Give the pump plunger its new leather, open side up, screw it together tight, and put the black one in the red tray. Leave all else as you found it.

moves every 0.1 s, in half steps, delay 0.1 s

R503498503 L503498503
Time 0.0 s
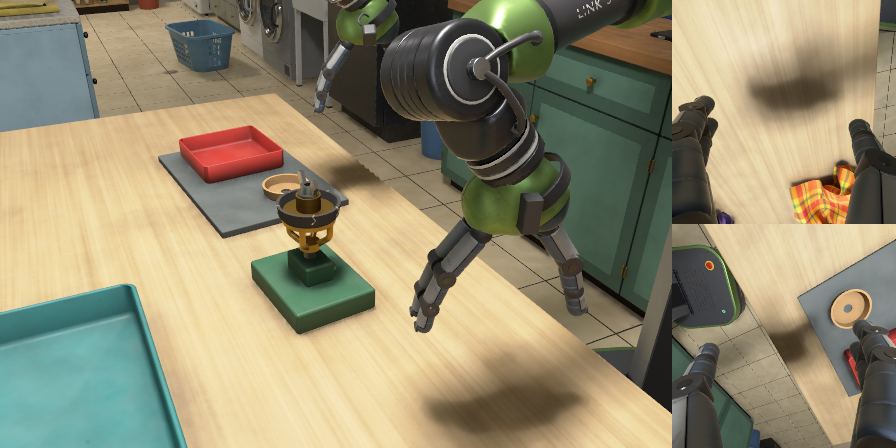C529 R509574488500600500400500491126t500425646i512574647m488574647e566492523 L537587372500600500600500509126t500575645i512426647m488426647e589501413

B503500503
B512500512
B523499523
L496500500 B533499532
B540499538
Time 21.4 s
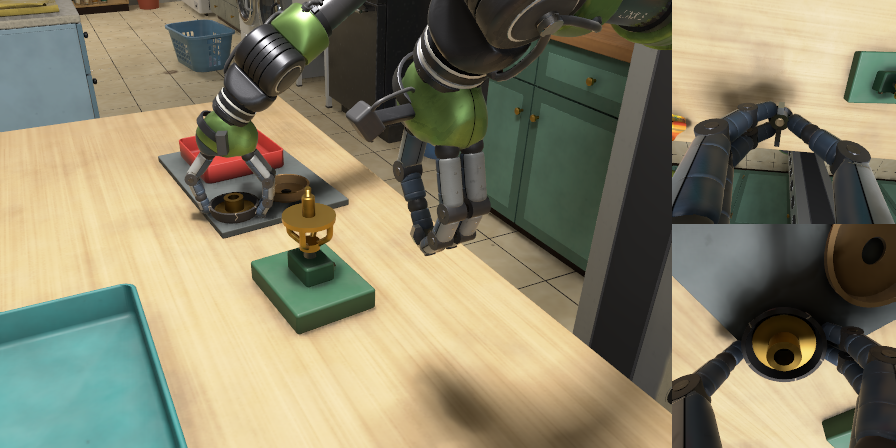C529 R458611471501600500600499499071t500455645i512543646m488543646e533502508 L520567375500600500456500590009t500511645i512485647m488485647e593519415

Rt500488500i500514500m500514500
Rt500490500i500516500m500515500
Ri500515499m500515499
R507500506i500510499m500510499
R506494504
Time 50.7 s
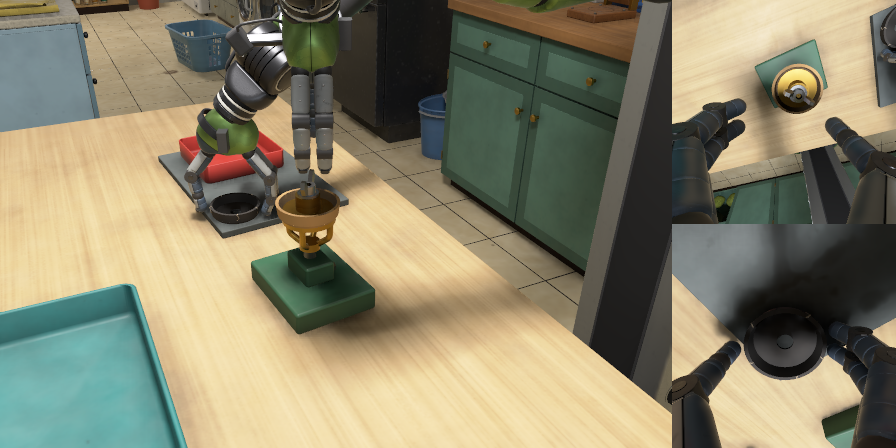C529 R458610471500600500600500499081t500450646i512548647m488548646e535504509 L493562415500600500494500600078t500549645i512455647m488454647e576514423

Rt500506500i500495500m500499500 L537462454499480498500t500498500
Rt500503499m500497500 L523478473499488498500
Rt500507499i500495500m500494500
Rt500510499i500493500m500490500 L504496498
Ri500492500
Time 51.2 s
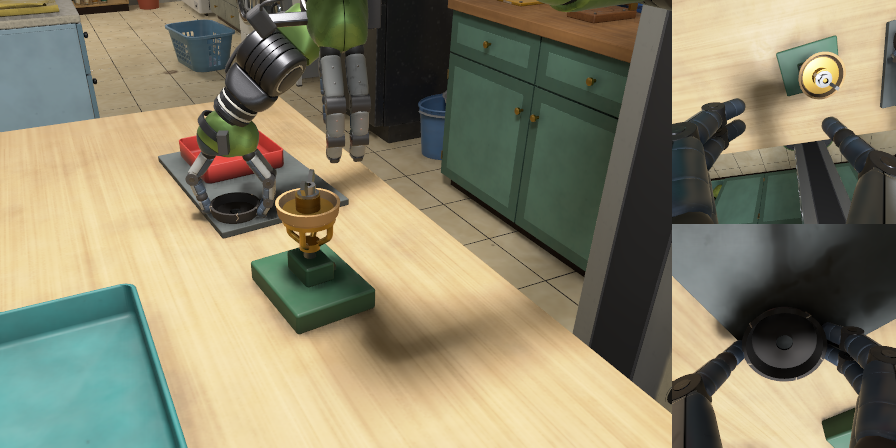C529 R458611471500600500600500499069t500457645i512543646m488543646e534503508 L499556407500600500483500599075t500547645i512455647m488454647e581515421

Rt500511499i500490499m500488499
Ri500489499
Rt500511499
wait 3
R500478506
R501454513 L501498502
R499430529
R497420549500502500500
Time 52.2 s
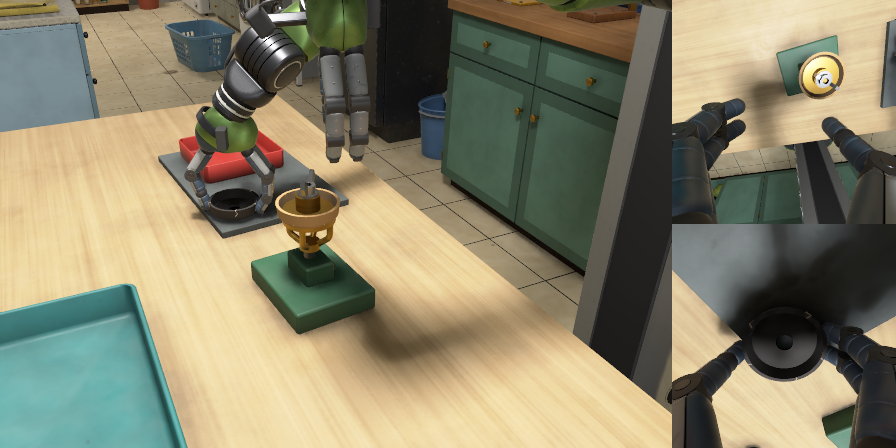C529 R457608471500600500600500499068t500457645i512542646m488542646e538506511 L499556407500600500483500599075t500547645i512455647m488454647e581516421

R490438576500504500500
R484466598500506500500
R480490612500506500500 L501500502
R479498617500508500500
R478500618
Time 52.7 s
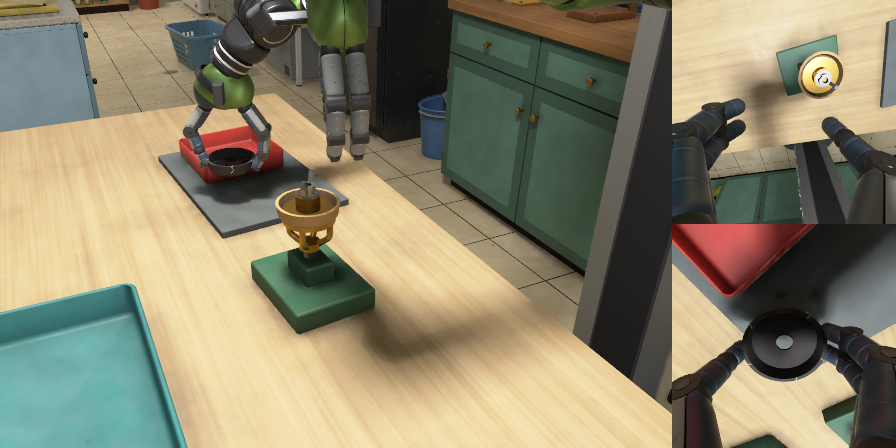C529 R455597487500600500600500496068t500457645i512542646m488542646e547514522 L499556407500600500483500599075t500547645i512455647m488454647e581515421

R479502617502508499500
R481502614502508499500
R483502609501508502500
R484502596501506502500
R487500577
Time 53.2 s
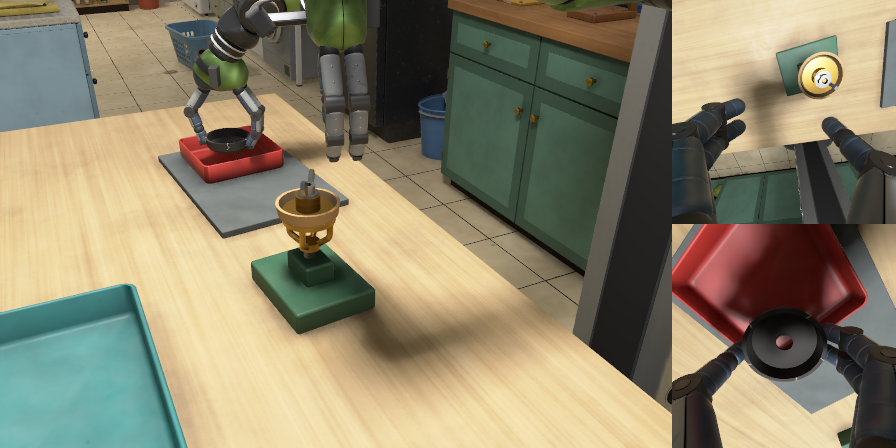C529 R450598512500600500600500490068t500457645i512542646m488542646e547516531 L499556407500600500483500599075t500547645i512455647m488454647e581515421

R491498547
R498498522
hold
R503498501
R503498501500502500500
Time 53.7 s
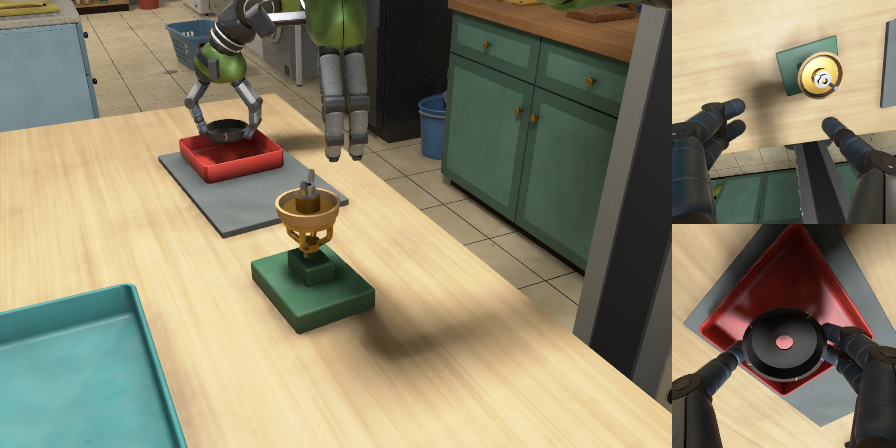C529 R448598522500600500599500489068t500457645i512542646m488542646e547516534 L499556407500600500483500599075t500547645i512455647m488454647e581515421

hold
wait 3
R502498499
hold
R503496497
hold
